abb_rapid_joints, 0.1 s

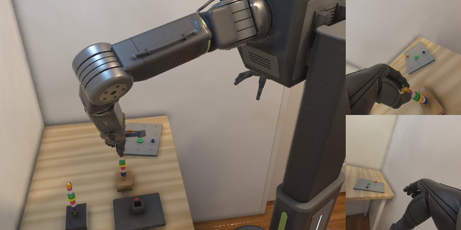R joints -46 14 4 131 60 -38 -32, 279 -142 206, 19 47 -86, 91 25 34, 81, tips 13 -10 103, 18 89 104, 3 90 105, -11 90 102, -24 88 86. L joints 60 84 -118 106 152 6 -83, 338 380 144, 0 0 -100, -89 46 0, 7, tips 13 -31 104, 20 -51 105, 5 -50 104, -8 -34 52, -17 -32 47. Torso joints 902. Base. Camera -451 785 882, 65 -51 -57, -62 -78 -1
T_ROB_R: MoveAbsJ [-46.1,13.8,4.0,131.0,60.4,-37.6,-31.7], vmax, fine, tool0;
T_ROB_R: g_MoveTo 80.6;
T_ROB_R: Set_thumb [12.6,-10.4,103.3];
T_ROB_R: Set_index [17.7,89.0,104.3];
T_ROB_R: Set_middle [3.3,89.6,105.3];
T_ROB_R: Set_ring [-10.5,89.9,102.2];
T_ROB_R: Set_little [-23.6,87.9,85.7];
T_ROB_L: MoveAbsJ [60.1,84.4,-118.4,106.3,152.3,6.1,-82.7], vmax, fine, tool0;
T_ROB_L: g_MoveTo 7.4;
T_ROB_L: Set_thumb [13.3,-30.6,103.5];
T_ROB_L: Set_index [19.8,-50.8,104.9];
T_ROB_L: Set_middle [4.9,-50.4,104.4];
T_ROB_L: Set_ring [-8.0,-33.9,52.3];
T_ROB_L: Set_little [-17.2,-32.4,47.5];
Set_torso [902.2];
Set_base [0.0,0.0,0.0];

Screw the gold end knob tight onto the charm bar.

T_ROB_R: MoveAbsJ [-46.0,13.8,4.0,131.0,60.3,-37.7,-31.6], vmax, fine, tool0;
T_ROB_R: Set_thumb [12.5,-10.3,103.3];
T_ROB_L: MoveAbsJ [53.6,81.9,-106.9,96.1,147.2,-20.8,-100.0], vmax, fine, tool0;
T_ROB_L: g_MoveTo 0.0;
T_ROB_L: Set_thumb [14.1,-45.3,98.0];
T_ROB_L: Set_index [18.2,-43.1,102.3];
T_ROB_L: Set_middle [4.8,-44.2,101.9];
T_ROB_L: Set_ring [-8.1,-33.9,50.7];
T_ROB_L: Set_little [-16.6,-32.4,46.0];
Set_base [-0.2,0.0,0.0];
